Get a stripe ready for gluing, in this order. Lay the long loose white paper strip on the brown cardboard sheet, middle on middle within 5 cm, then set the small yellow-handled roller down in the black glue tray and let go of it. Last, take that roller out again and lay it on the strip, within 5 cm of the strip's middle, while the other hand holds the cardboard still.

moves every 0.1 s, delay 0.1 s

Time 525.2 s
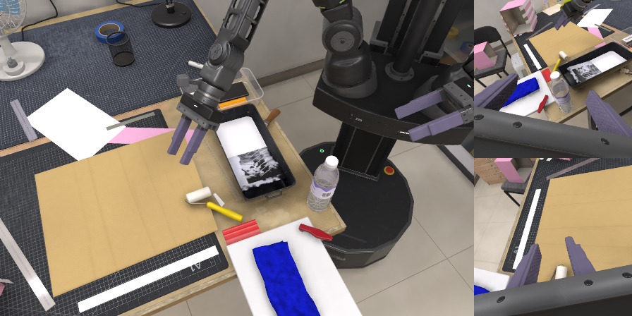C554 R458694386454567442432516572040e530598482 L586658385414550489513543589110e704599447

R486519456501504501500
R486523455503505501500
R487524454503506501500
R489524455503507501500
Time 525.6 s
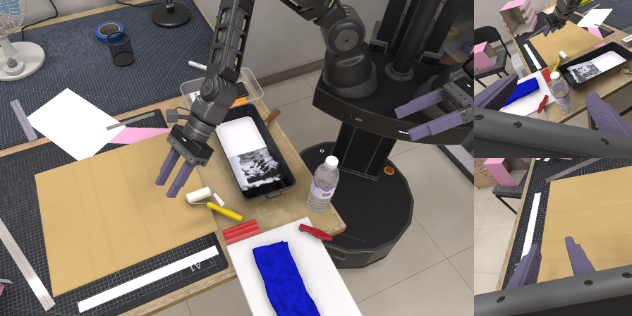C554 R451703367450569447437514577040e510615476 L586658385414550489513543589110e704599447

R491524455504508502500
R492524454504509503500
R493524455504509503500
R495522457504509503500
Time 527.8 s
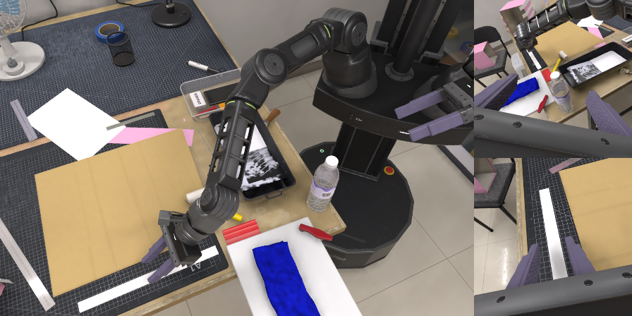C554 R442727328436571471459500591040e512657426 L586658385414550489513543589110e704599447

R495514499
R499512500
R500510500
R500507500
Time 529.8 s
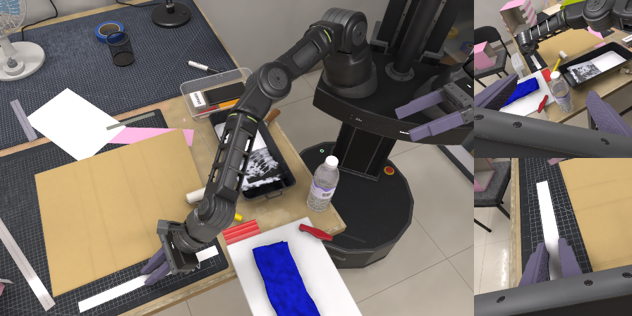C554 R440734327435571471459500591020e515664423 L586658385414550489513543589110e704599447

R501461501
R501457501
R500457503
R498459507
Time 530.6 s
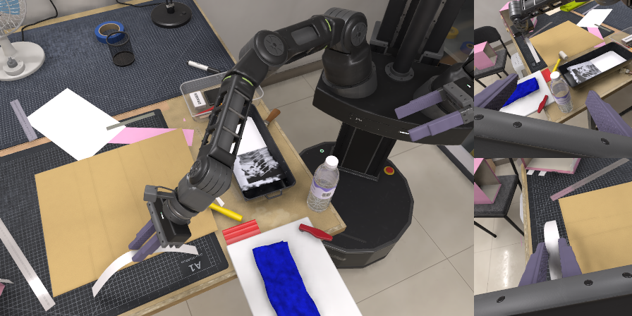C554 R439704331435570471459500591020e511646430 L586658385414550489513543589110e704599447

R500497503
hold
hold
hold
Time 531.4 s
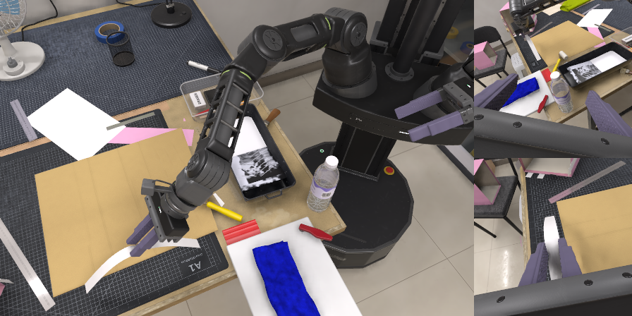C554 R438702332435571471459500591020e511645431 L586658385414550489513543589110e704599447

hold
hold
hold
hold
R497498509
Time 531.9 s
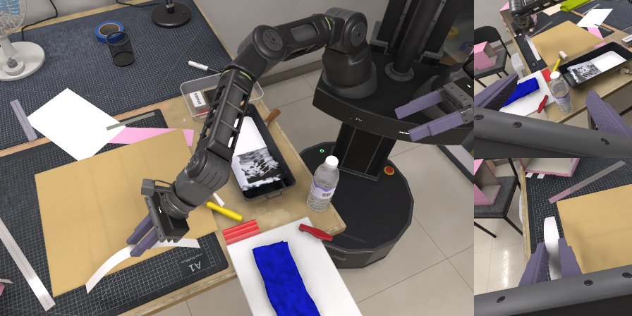C554 R438702332435571471459500591020e511645431 L586658385414550489513543589110e704599447

R493498519
R487497531500500499500e485490528
R484497539
R481497544
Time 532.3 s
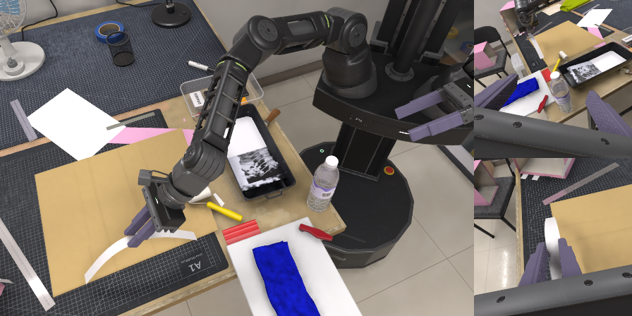C554 R435702340436571471459500591020e507642438 L586658385414550489513543589110e704599447

R481497546
R481498547
R481498547501501499500
R481500547
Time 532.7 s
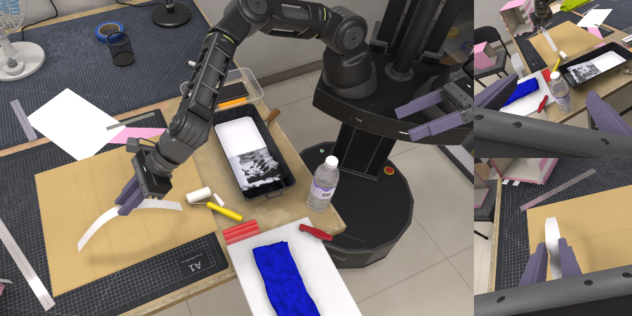C554 R426701359436571471459500591019e502634455 L586658385414550489513543589110e704599447

R481503545
R484514538500500499500
R489525528
R495535516e492514507
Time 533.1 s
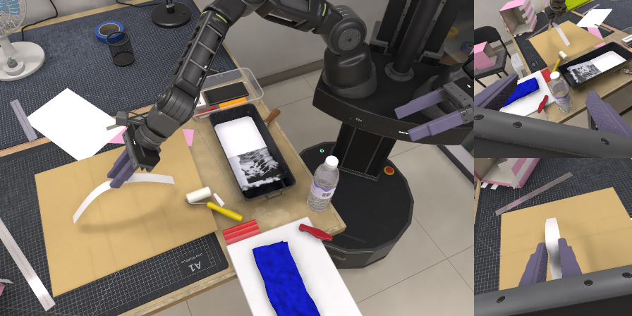C554 R418704378436572472459500591019e501630468 L586658385414550489513543589110e704599447

R499538506
R501538501
R501534500
R501527500
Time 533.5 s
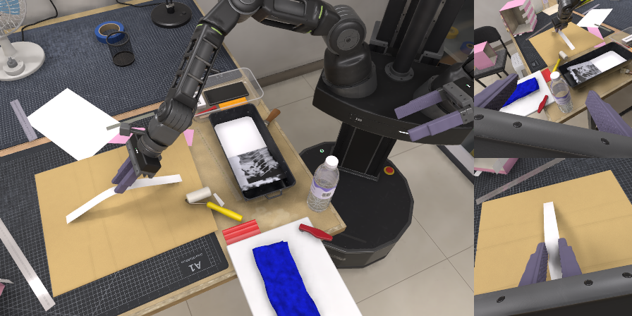C554 R416720382437572472460500591019e498637468 L586658385414550489513543589110e704599447

R501520501
R501516501
R501513501
R501507501
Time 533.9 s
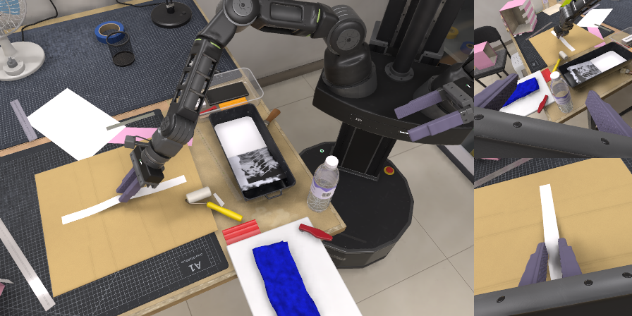C554 R416731382437572472460500591019e496643467 L586658385414550489513543589110e704599447

R501502501500500500516
hold
hold
hold
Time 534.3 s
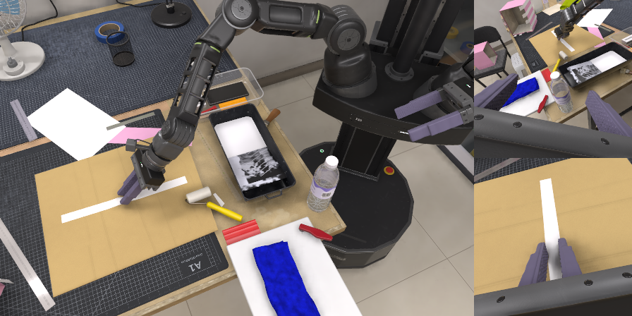C554 R416733382437572472460500591020e496644466 L586658385414550489513543589110e704599447

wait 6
R501498500
hold
hold
hold
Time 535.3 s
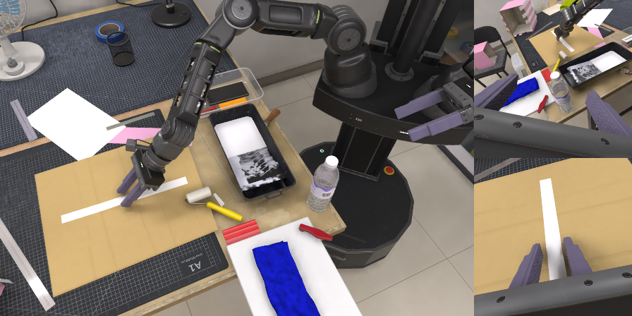C554 R416733382437572472460500591035e496644466 L586658385414550489513543589110e704599447

R502489500
R502478500
R506469500501502501500
R513467500502504501500
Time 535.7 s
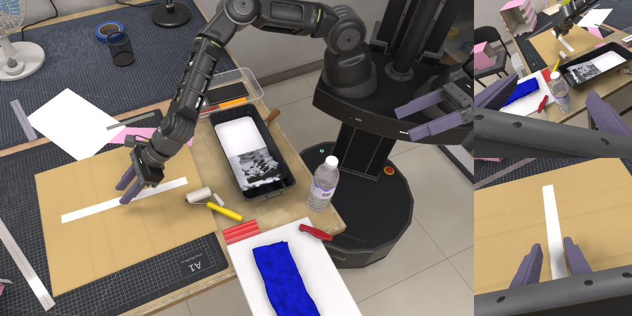C554 R417727382436572472460500592035e496641467 L586658385414550489513543589110e704599447

R522476497505509502500
R529488496507514503500e506495478
R535494495508516503500e506501472
R539496495508516503500e508503467
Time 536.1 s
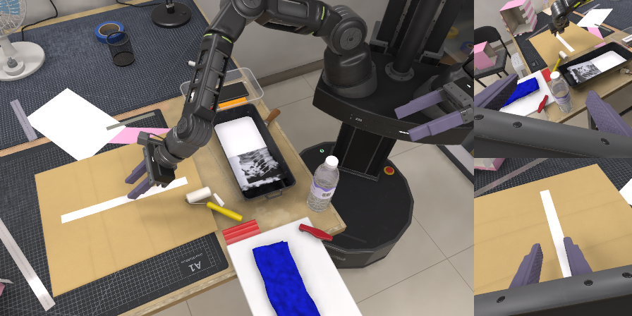C554 R427719381431571488474492596035e500635462 L586658385414550489513543589110e704599447

R540497495508517503500e510506463
R538498496507517503500e515503459
R540500495505518503500e521500455 L501499501
R543500495504518503500e527499453
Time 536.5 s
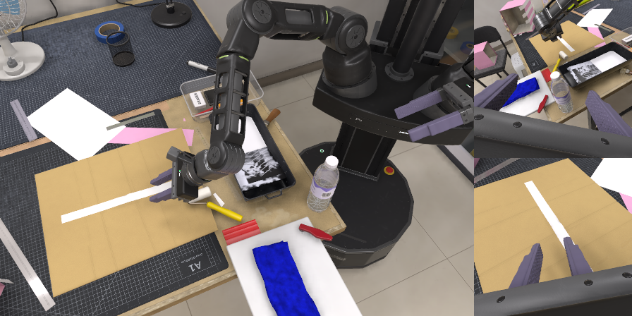C554 R443718378428568512499481598035e504635448 L586658385414550489513543589110e704599447

R547501494503518502500e536495452
R549502494500518502500e543492454
R548501495495517502500e539490465
R545502497492516500500e530489479
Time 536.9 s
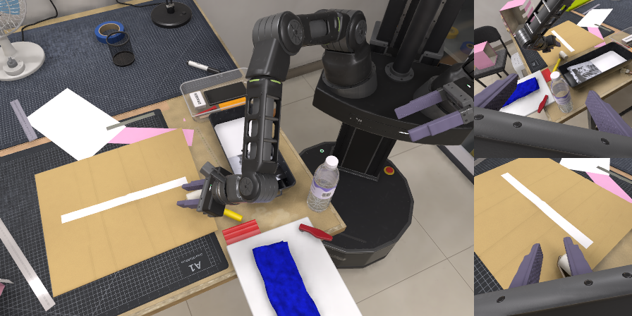C554 R463720376432566531525481595035e519633428 L586658385414550489513543589110e704599447

R538502500489512498500e519485493
R529502501487507498500e512480504
R519501503489504498500e508482507
R511500503493502498500e505487506
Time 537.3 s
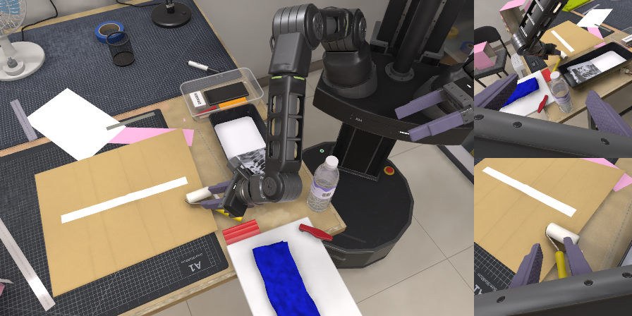C554 R478720376437572529539496592035e528625425 L586658385414550489513543589110e704599447

R505500502496501499500
hold
hold
hold
hold
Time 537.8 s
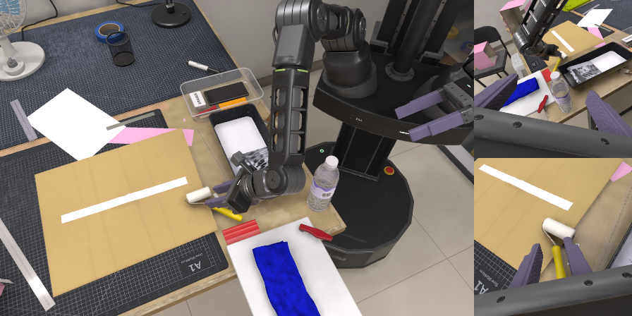C554 R480721376439574527540500592035e530622427 L586658385414550489513543589110e704599447

hold
R499500500
hold
hold
hold
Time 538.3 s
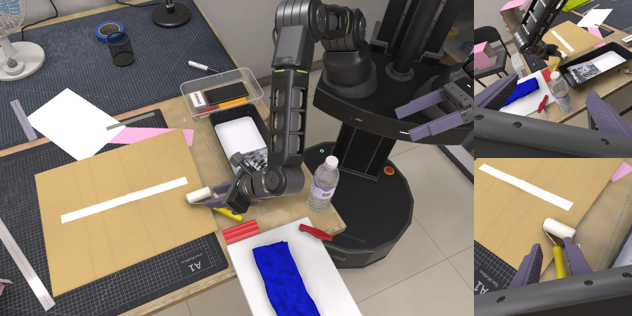C554 R479721376439574527540500592035e530622426 L586658385414550489513543589110e704599447

R501509502500501500500e503504494
R501518502e506508489
R500520501500501500500e504510489
R500518501
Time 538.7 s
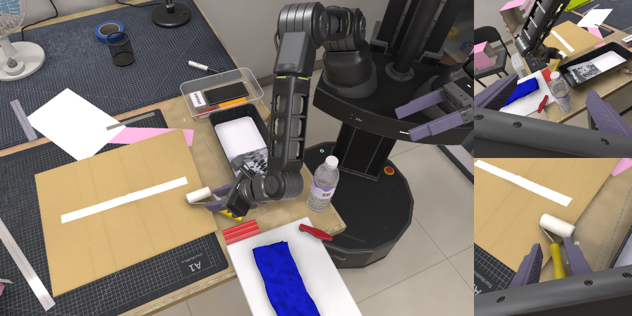C554 R479726376439574528541500591035e531624424 L586658385414550489513543589110e704599447

R500517502
R500514501
R500508501
hold
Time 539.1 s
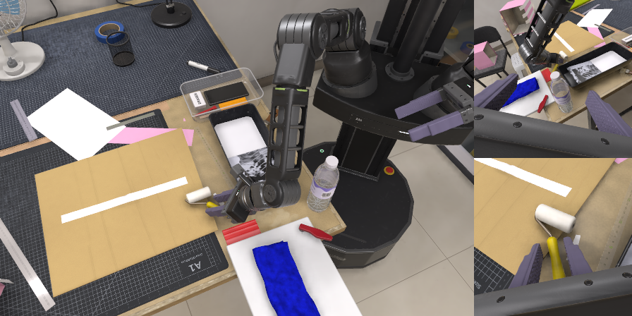C554 R479733376439574528542500591035e531628421 L586658385414550489513543589110e704599447

hold
R501499500500500500464
hold
hold
hold
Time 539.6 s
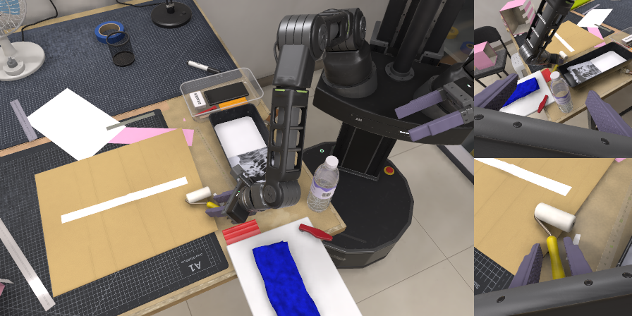C554 R479734376439574528542500591032e531628421 L586658385414550489513543589110e704599447

hold
hold
hold
hold
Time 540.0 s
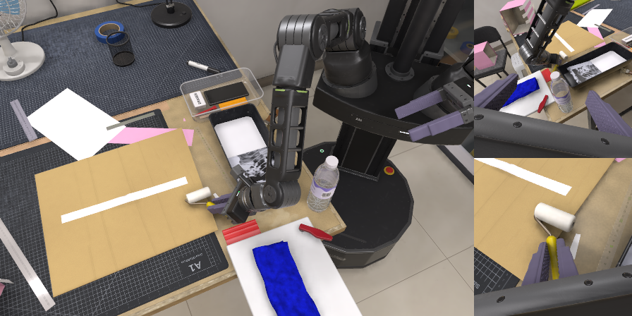C554 R479734376439574528542500591014e531628421 L586658385414550489513543589110e704599447

R500492501
R500484501
R501476501
R501470501
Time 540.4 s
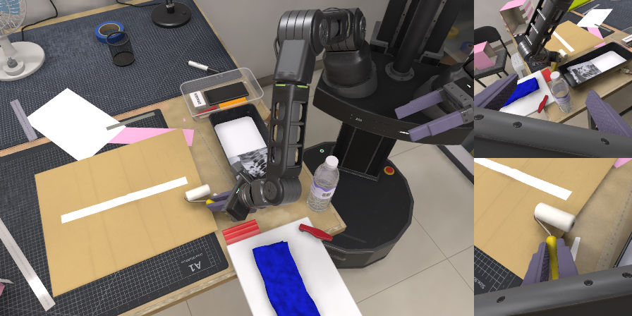C554 R479729376439574528542500591014e531626422 L586658385414550489513543589110e704599447

R501467502
R501469504e506484510
R501477506e508486507
R502486507e507489505
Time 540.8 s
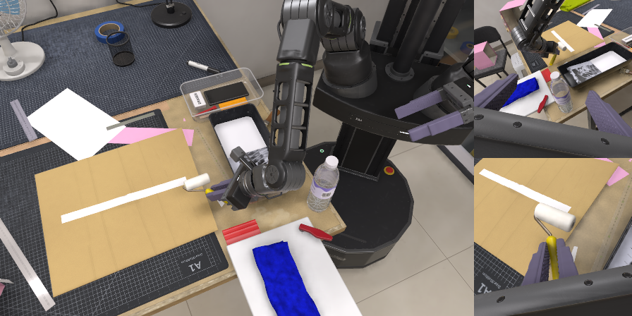C554 R480716377439575528542500591014e533619427 L586658385414550489513543589110e704599447

R502493505
hold
hold
hold
R503499510499501500500
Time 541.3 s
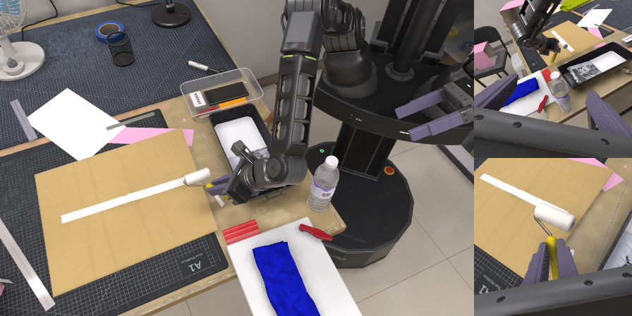C554 R480714379439574528542500591014e534616428 L586658385414550489513543589110e704599447

R507499521499502500500
R511499532498503499500
R514500541498504499500
R515500548498505499500
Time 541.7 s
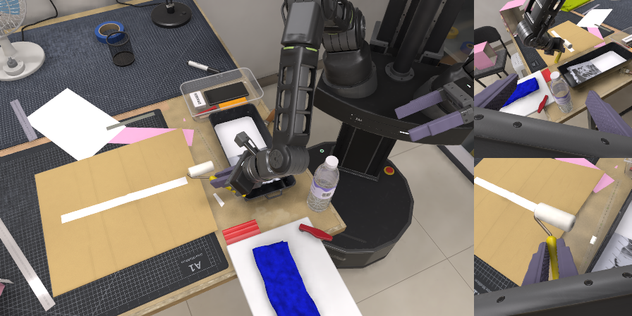C554 R483714387440575528544502590014e534611434 L586658385414550489513543589110e704599447

R516499550497505499500
R517499550497505498500
R517500550498506498500
R516500550498506499500
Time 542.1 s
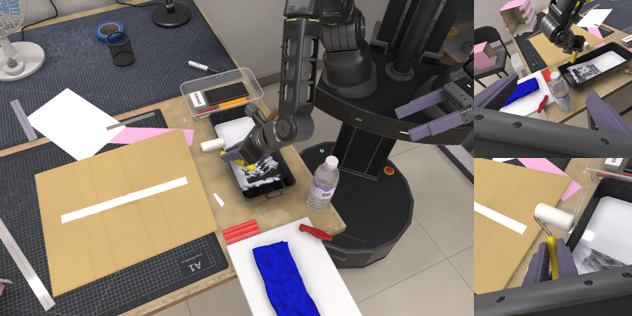C554 R490714408443577528550505587014e535601448 L586658385414550489513543589110e704599447

R516500550498505499500 L499500501500500500488
R516502548498505499500 L491502500501499499500
R514506544498505499500 L481505498503498498476
R509517529499504499500 L467509496505497497500
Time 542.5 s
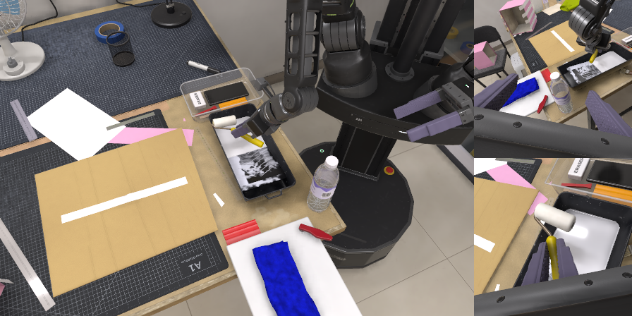C554 R497714429446579529556508582014e537595463 L584658385414550489513542590110e703598446

R504528513 L457512493507495497473
R501531504 L452515492509494496500
R501527501 L452516493509493495479
R501520500 L452516494509492495500
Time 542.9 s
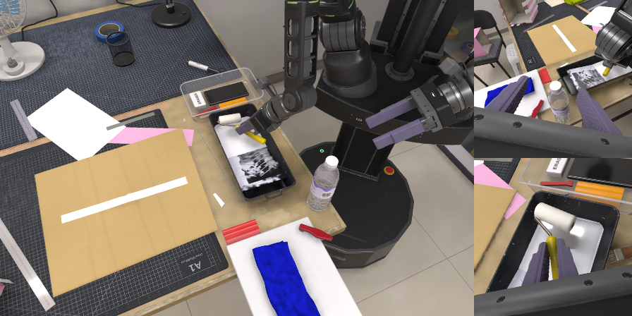C554 R499725437448580531559508580014e535597458 L567664382418556489509532594074e688591432

R501515501 L452517493509491496485
R500508501 L452519493508491496500
R500503501499500500522 L453521493508491496485
L454522493507491496500
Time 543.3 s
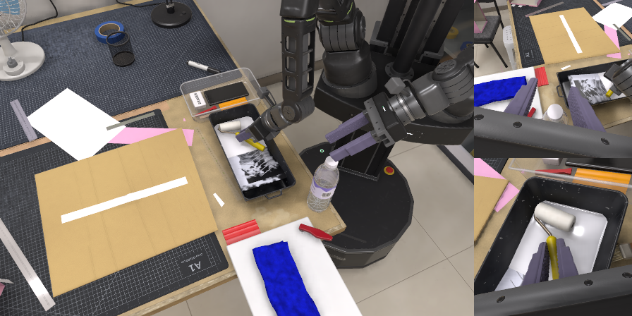C554 R499732437448580530559508580014e533601452 L545672378424564488500518598050e665590419

L455524492507490496485
L456525492506490497500
L456527492506490497486
L458528492505491498500
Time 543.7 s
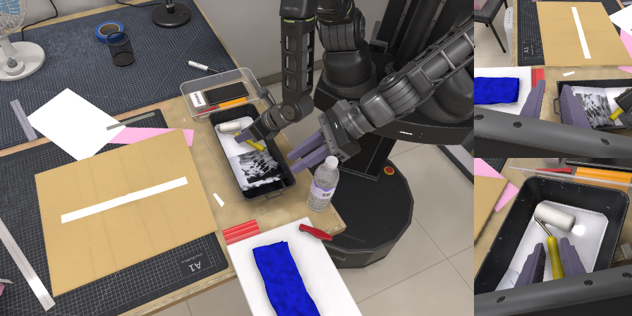C554 R499732437448580530559509580031e533601452 L525683375430570486487507599027e639594417

R501498500500500499500 L458529493504491498500
R501494501500500497500 L459530493504491499500
R501488501499500494500 L459531494502492500500
R501483501498500491500 L460532494501493501500
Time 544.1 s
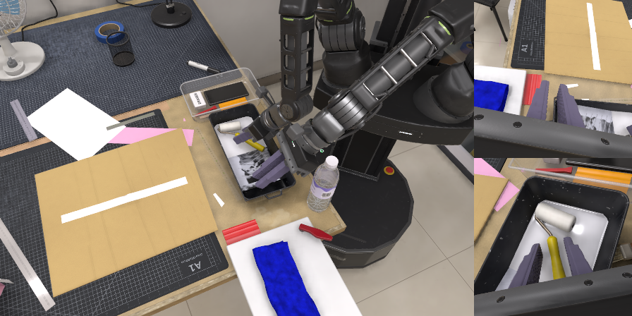C554 R499732437450581529559508580036e533600454 L506697371435574483474500597016e615606420

R501480501498499489500 L460532495500494501500
R501482501498499490500 L460531495499495502500
R501487500498500493500 L460532495498497503500
R501493500 L463532495498498504500
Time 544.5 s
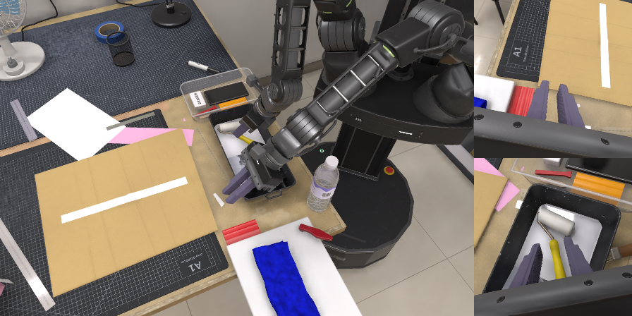C554 R499724438462589526559501581036e535595468 L488711369437575478466499594016e598626423

R501497500500500499500 L467532496497498504500
L475530497
L484527498
L493520497
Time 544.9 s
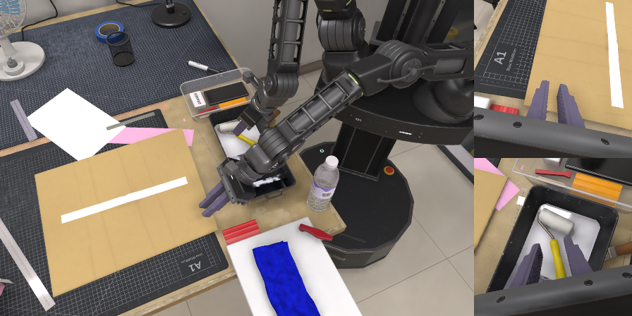C554 R498722437465590526559500581036e536595471 L473726368435572475464500593016e589650422

L498513499
L500507499
L501503500500500501500
L501501500
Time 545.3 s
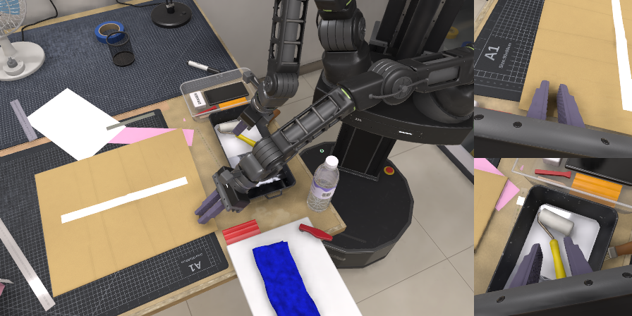C554 R499722437465590526559500581036e536595471 L471733367435571474463500593016e588659420

L501501500
hold
L502502500
hold
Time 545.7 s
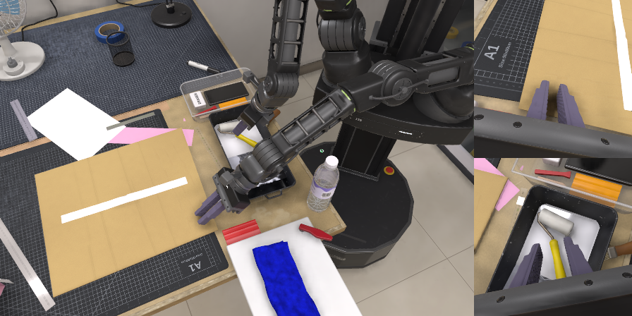C554 R499722437465590526559500581036e536595470 L471734367434571474463500593016e588660420

L502503500
hold
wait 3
R502499500
hold
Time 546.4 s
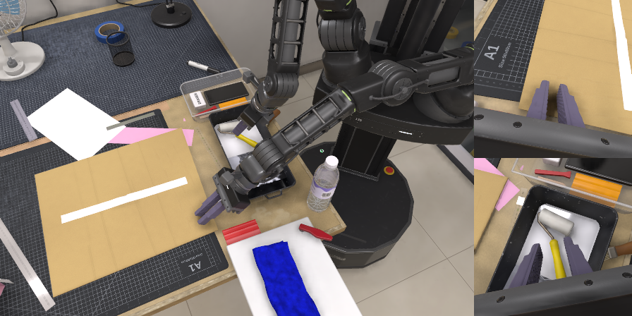C554 R499722437465590526559500581036e536595470 L471734367434571474463500593016e588660420

hold
hold
hold
R501507500
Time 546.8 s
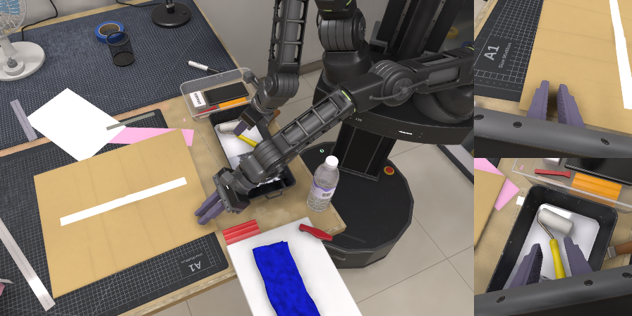C554 R499722437465590526559500581036e536595470 L470734367434570474463500593016e588660420

R500514500500499500500
R500517501
R501516501
R501514501
